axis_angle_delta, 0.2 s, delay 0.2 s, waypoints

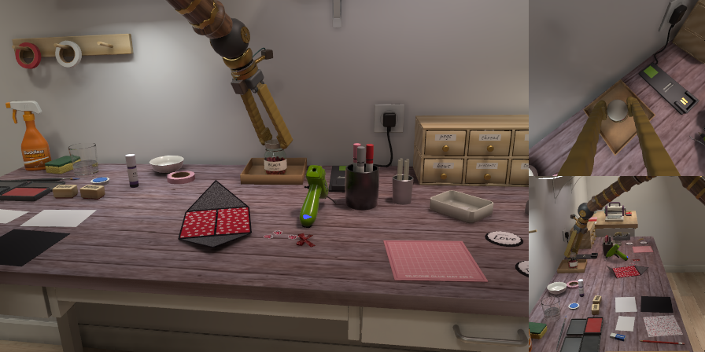R 1099 433 109, 46 11 -88, 23 -97 0, 52. Camera 347 -629 422, 53 79 -31, 82 -57 -5

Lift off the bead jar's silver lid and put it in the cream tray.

position: 0.0 0.0 1.6; rotation: 0.02 0.92 0.40 0.4; gripper: 4.0
